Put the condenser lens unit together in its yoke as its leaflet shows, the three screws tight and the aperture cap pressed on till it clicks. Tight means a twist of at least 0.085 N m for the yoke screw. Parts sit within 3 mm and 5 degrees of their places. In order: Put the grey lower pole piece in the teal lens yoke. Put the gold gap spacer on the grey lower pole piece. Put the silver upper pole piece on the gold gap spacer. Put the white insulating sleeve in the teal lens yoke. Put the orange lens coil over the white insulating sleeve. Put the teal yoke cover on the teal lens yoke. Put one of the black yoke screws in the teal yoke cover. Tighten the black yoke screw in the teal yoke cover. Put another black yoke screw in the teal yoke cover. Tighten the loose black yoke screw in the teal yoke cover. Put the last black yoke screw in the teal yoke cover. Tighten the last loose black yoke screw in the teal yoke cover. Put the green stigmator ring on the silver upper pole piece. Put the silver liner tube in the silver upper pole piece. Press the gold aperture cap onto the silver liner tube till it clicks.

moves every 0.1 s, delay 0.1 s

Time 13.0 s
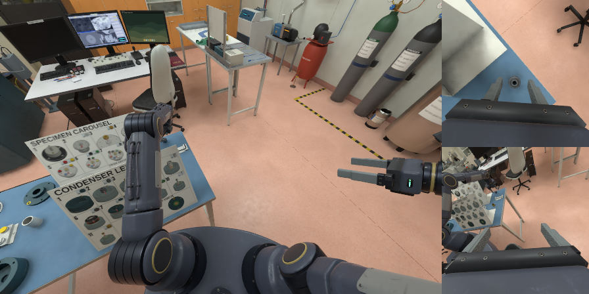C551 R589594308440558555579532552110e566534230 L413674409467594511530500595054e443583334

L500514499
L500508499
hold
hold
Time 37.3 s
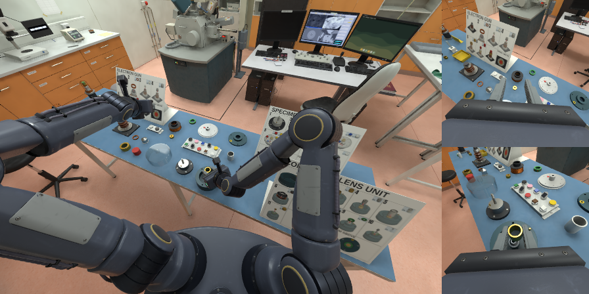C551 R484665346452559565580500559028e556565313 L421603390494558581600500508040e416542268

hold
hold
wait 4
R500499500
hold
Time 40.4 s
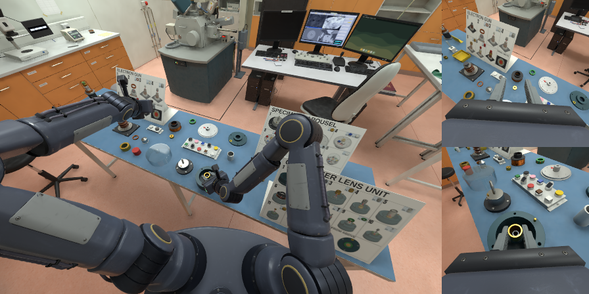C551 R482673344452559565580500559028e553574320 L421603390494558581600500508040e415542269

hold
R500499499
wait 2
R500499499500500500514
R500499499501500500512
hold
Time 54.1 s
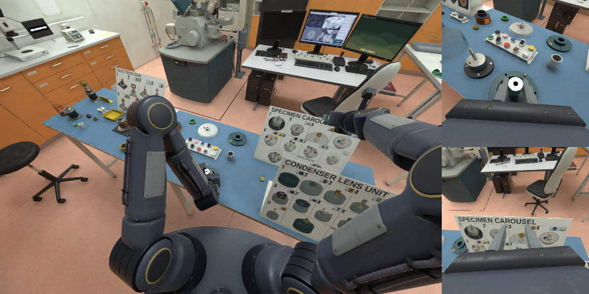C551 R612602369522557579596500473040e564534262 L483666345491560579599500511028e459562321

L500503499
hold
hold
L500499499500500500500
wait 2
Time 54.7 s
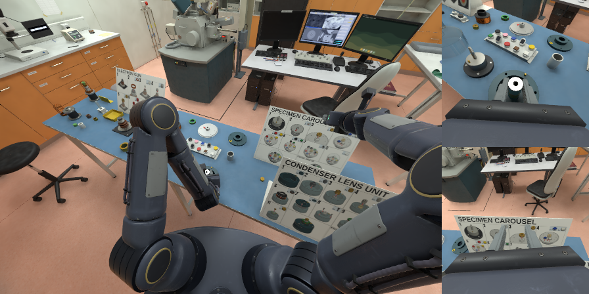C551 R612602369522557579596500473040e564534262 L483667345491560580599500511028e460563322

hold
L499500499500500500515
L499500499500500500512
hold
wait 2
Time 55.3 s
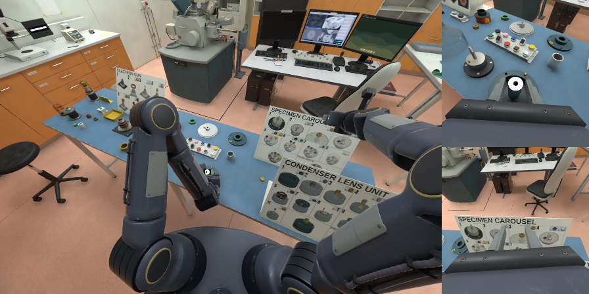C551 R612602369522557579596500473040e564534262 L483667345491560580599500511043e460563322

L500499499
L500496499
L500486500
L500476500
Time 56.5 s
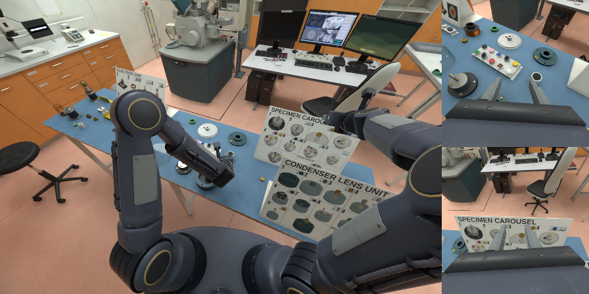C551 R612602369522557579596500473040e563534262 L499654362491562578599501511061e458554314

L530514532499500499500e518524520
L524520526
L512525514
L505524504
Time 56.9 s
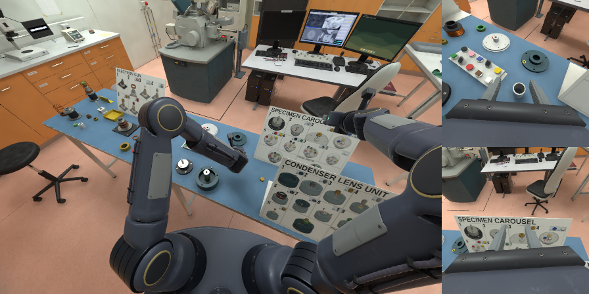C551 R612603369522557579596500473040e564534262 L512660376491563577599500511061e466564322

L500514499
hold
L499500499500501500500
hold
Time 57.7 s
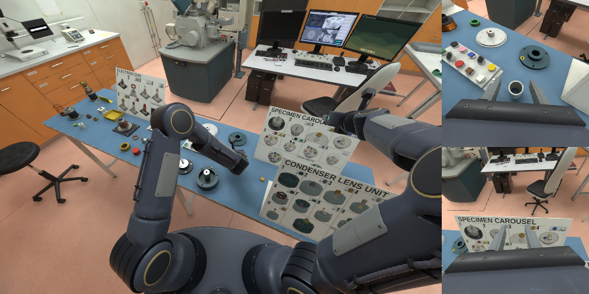C551 R612602369522557579596500473040e564534262 L513668378492563577599500510061e469570325

L500519500
L499512499
hold
hold
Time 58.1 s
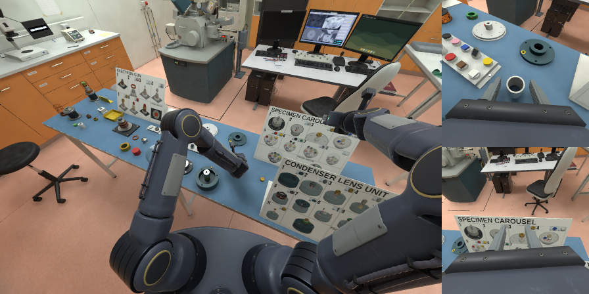C551 R612603369522557579596500473040e564534262 L514676379491562578599500511061e473576328

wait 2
L500499499500500500460
L500499499500500500460
L499499499500500499460
hold
L499499500500500500460
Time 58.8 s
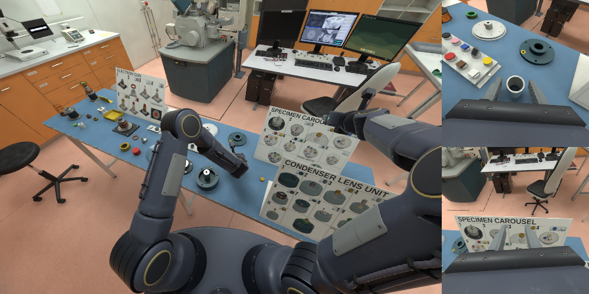C551 R612603369522557579596500473040e564534262 L514676379491562578599500511050e473576328

L500499500500500500460
L499500499500500500490
L499500499500500500490
L499500499500500500490
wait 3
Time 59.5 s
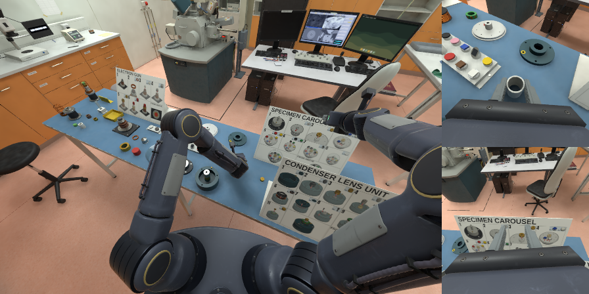C551 R612603369522557579596500473040e564534262 L514676379491562578599500511036e473576328

hold
L499488499
L498475498e489484493
L495467494
L490466488
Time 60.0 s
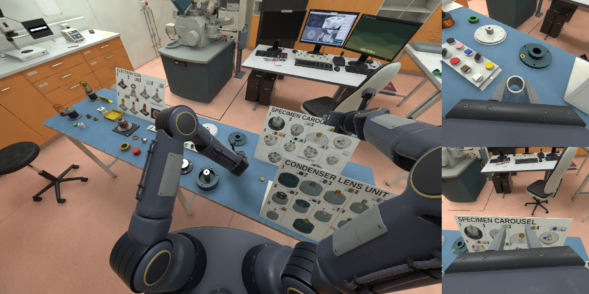C551 R612602369522557579596500473040e564534262 L513669378492563578599500511036e471572326

L481468478
L472472469
L467474464
L467476463
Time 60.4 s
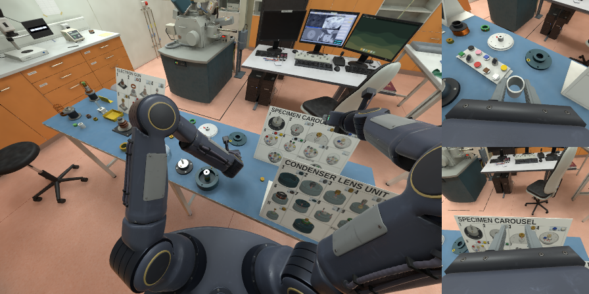C551 R612602369522557579596500473040e564534262 L504656368492562578599500511036e462559318

L467478463
L466480463
L467487463
L471497468
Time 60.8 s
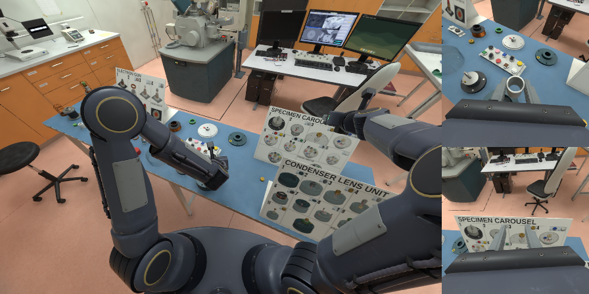C551 R612602369522557579596500473040e564534262 L490647352492562578599500510036e450547306

L481511480e496503504
L492521491e507514521
L498516497e509512518
hold
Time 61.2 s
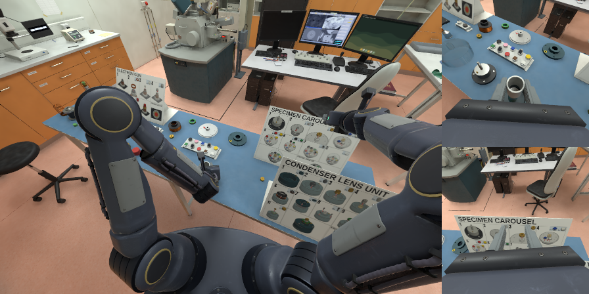C551 R612602370522557579596500473040e564534262 L484652345491563578599500511036e448547306

hold
hold
L500500500
L500502500
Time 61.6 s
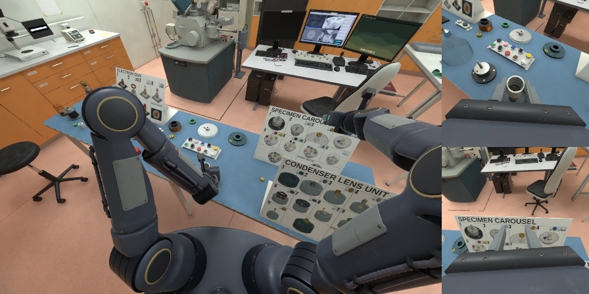C551 R612602369522557579596500473040e564534262 L484652344491562578599500511036e449549307

L499504500
L499505500
L499505499
L499505499
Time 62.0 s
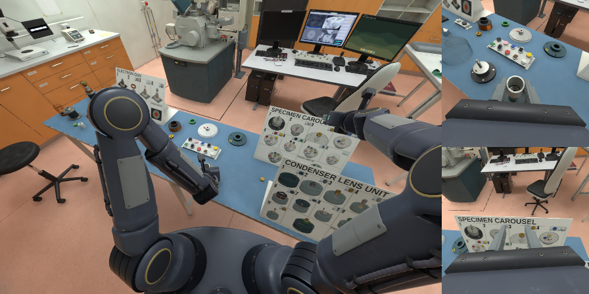C551 R612602369522557579596500473040e564534262 L483654345491563578599500511036e450550309

L500505499
L500505499
L500505499
L499505499
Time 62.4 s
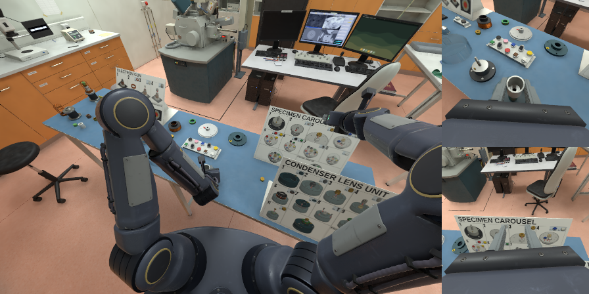C551 R612602369522557579596500473040e564534262 L483657345491563578599500511036e452552311

L499505499
L499505499
L500505500
L500505500
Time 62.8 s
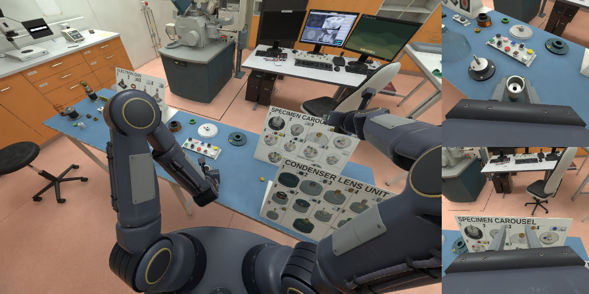C551 R612602369522557579596500473040e564534262 L483659345492563578599500511036e453554314

L499505499
L499505499
L500505499
L500505499
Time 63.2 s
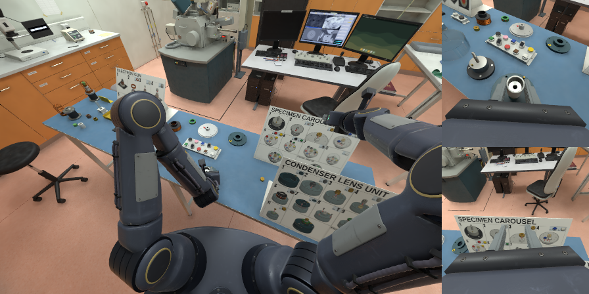C551 R612602369522557579596500473040e564534262 L483662345491563578599500511036e455556316

L499505499
L499499499
L500496500
hold
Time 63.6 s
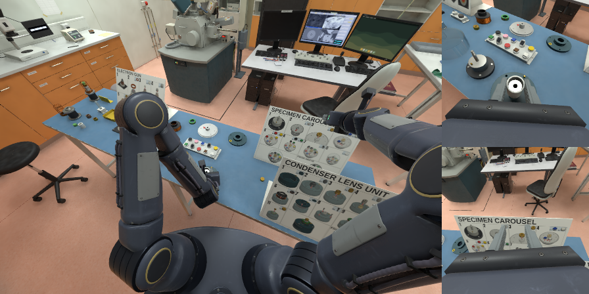C551 R612602369522557579596500473040e564534262 L483662344491563578599500511036e455558317

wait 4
L499499499
hold
L499501499
L499504499
L499506499
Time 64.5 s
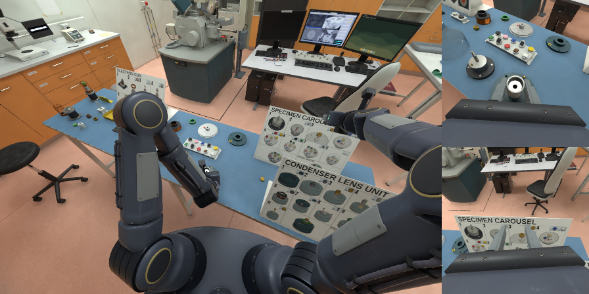C551 R612602369522557579596500473040e564534262 L483662345492562578599500511036e455557317

L500506500
L500504499
L499504499
L499505499
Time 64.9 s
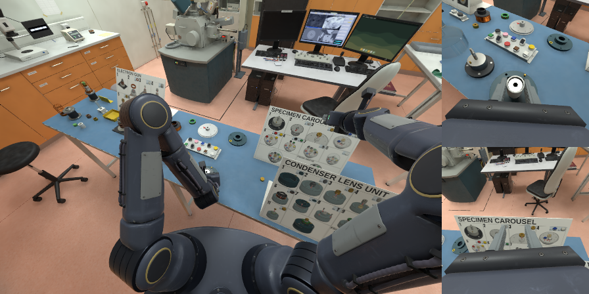C551 R612602369522557579596500473040e564534262 L483665344491563578599500511036e457560320

L499505499
L500505499
L500505499
L499505499
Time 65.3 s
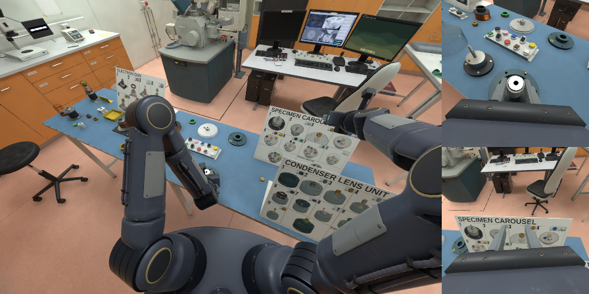C551 R612602369522557579596500473040e564534262 L483667344491563578599500511036e458562322

L499505499
L500505500
L500505499
L499505499
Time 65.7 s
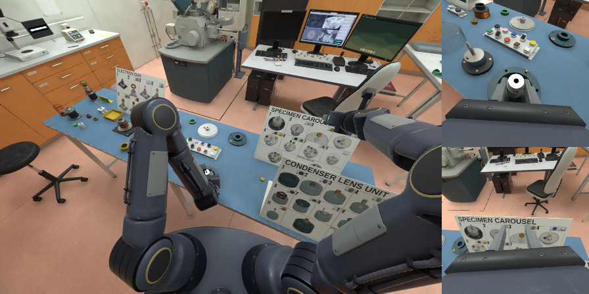C551 R612602369522557579596500473040e564534262 L483670344491563578599500511036e460565323

L499505499
L500504499
L500505499
hold
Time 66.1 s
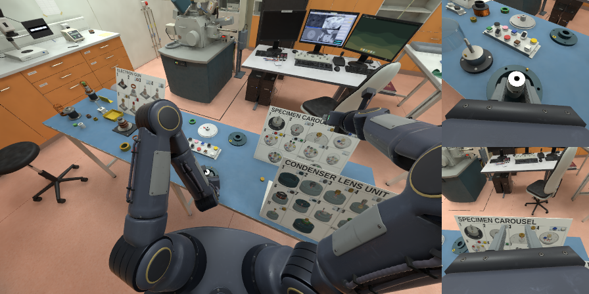C551 R612602369522557579596500473040e564534262 L483672344491563578599500511036e461567325

L499499499
hold
hold
hold
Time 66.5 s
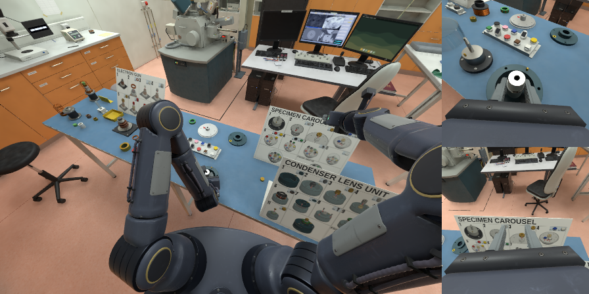C551 R612602369522557579596500473040e564534262 L483673344491563578599500511036e461568325

hold
hold
L500500500500500500514
L500500500500500500511
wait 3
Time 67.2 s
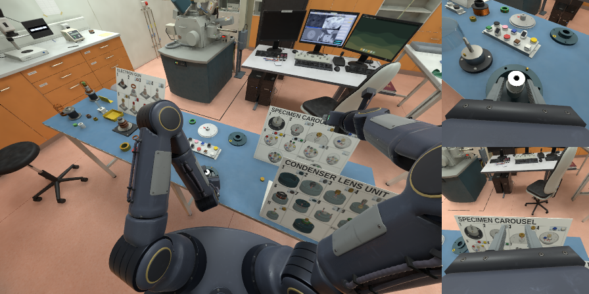C551 R612602369522557579596500473040e564534262 L483673345491563578599500511047e461568325

hold
L499498499
L499487499
L499474499
L499462499
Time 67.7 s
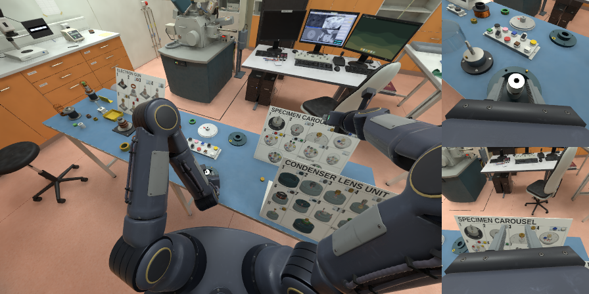C551 R612602369522557579596500473040e564534262 L483669344491562578599500511047e460565324

L497456502500500500523
L490463515
L481475530
L473489541
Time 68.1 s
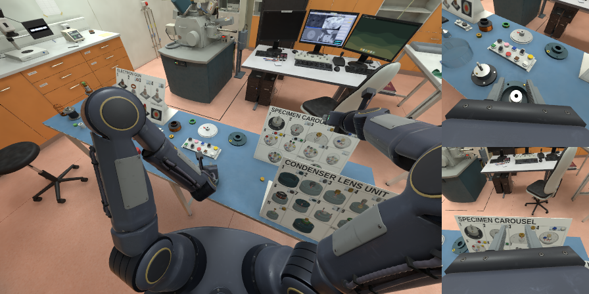C551 R612602369522557579596500473040e564534262 L480653349492563578599500511047e448549308

L470498545501500500500
L471501545
L471501545
L472501543501500500500
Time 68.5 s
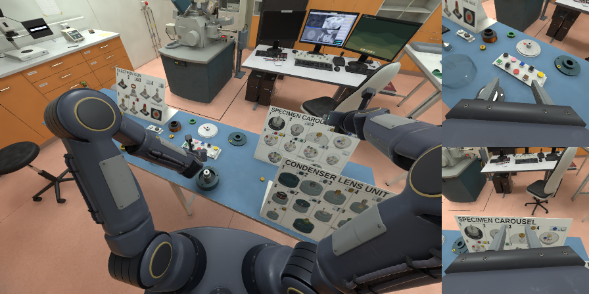C551 R612602369522557579596500473040e564534262 L468652369491562578599500511070e437549305

L470501545
L470502545501500500500
L471502545
L472501544501501500500
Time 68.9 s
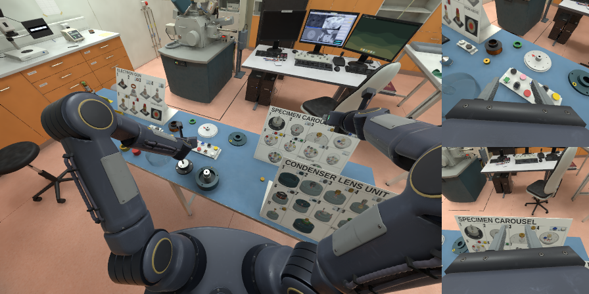C551 R612602369522557579596500473040e564534262 L455653389491561578599500511070e431552307

L472501544
L471501545501500500500
L472501545
L472501544501500500500
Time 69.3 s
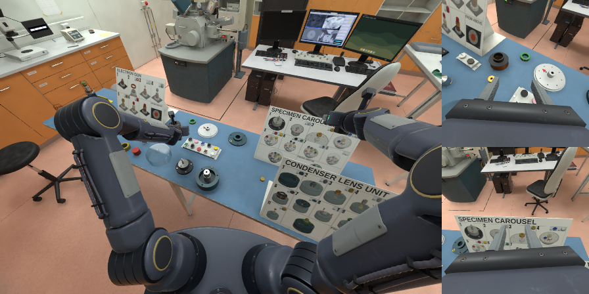C551 R612602369522557579596500473040e564534262 L443654409492561579599500510070e429558313

L473501544
L472502544501500500500
L473502544
L475507542502500500500
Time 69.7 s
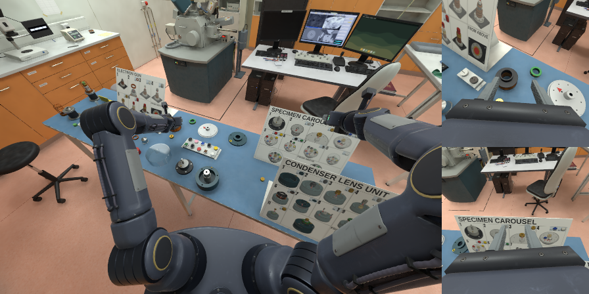C551 R612602369522557579596500473040e564534262 L430655429492560579599500510070e431567321

L480514537
L486522522
L496524508
L499517501
